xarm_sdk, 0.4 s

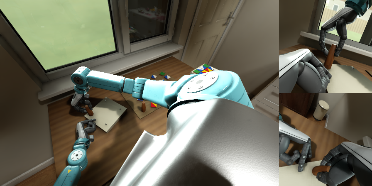R 547 -216 863, -22 -19 -96, 70 65 -29, 18, tips 15 31 124, 22 63 124, 4 66 125. L 497 -198 811, 13 -88 -46, -99 -6 -16, 0, tips 21 -44 80, 17 -49 125, 6 -43 74. Base. Head -57 47. Camera 102 -67 1382, 37 -58 -73, -84 -54 0
right.set_servo_cartesian([547.2, -216.4, 862.7, -163.3, -0.4, 132.6])
right.set_gripper_position(163)
right.move_thumb(15.5, 30.8, 123.9)
right.move_index(21.6, 62.8, 124.5)
right.move_middle(4.4, 65.6, 125.2)
left.set_servo_cartesian([497.2, -198.3, 810.9, -160.5, -60.9, -104.0])
left.set_gripper_position(0)
left.move_thumb(20.9, -44.2, 80.4)
left.move_index(17.1, -48.5, 124.7)
left.move_middle(6.2, -43.3, 74.2)
base.move(0.0, 0.0, 0.0)
head.move(-57.5, 46.6)

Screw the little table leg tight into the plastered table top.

right.set_servo_cartesian([550.2, -217.8, 860.7, -162.9, -0.2, 78.4])
right.set_gripper_position(33)
right.move_thumb(16.3, 47.1, 118.6)
right.move_index(21.0, 55.8, 122.0)
right.move_middle(4.9, 58.8, 123.0)
left.set_servo_cartesian([497.8, -196.0, 800.9, -161.9, -60.0, -102.5])
left.move_thumb(21.5, -44.7, 80.7)
left.move_index(14.1, -57.1, 126.6)
base.move(-0.1, -0.1, 0.0)
